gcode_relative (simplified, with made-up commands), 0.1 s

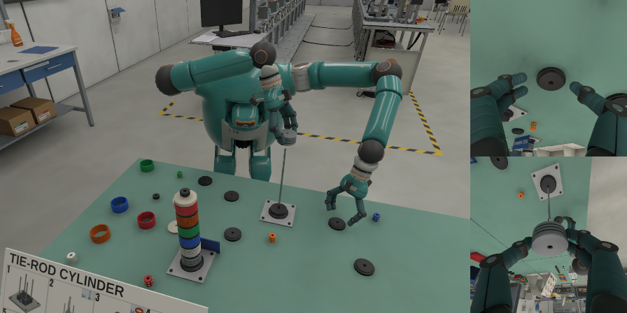R 518 107 309, 20 33 -92, -87 50 -1, 46, tips 0 -31 145, 12 32 146, -12 32 146. L 557 308 34, 13 -24 -96, 87 50 -1, 65, tips 0 42 141, 12 -40 142, -12 -40 142. Base. Camera 1316 -42 746, -84 0 -54, 0 100 1

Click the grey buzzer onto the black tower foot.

T1 G91 G1 X-0.3 Y0.1 Z-6.0 A0.0 B0.0 C0.0 S31.7
T2 G91 G1 X0.0 Y0.0 Z0.0 A0.0 B0.0 C0.0 S65.3
